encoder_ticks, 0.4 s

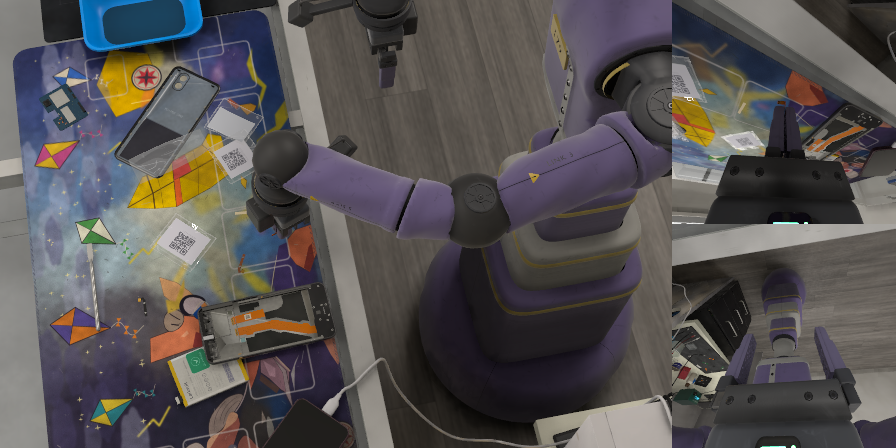R joints 94 23 -64 104 97 -115 82, 325 -41 130, 0 0 -100, 0 -100 0, 68. L joints 94 21 -85 54 85 -92 55, 484 129 38, 5 1 -100, -37 93 -1, 1. Torso joints 400. Camera 510 709 1323, -7 -41 -91, -98 19 -1
3116,2310,1321,3228,3146,735,2982,68,3118,2289,1080,2663,3017,1004,2669,1,400

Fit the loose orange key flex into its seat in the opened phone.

3116,2310,1321,3228,3146,735,2982,68,3122,2299,1093,2633,2992,1019,2154,5,400
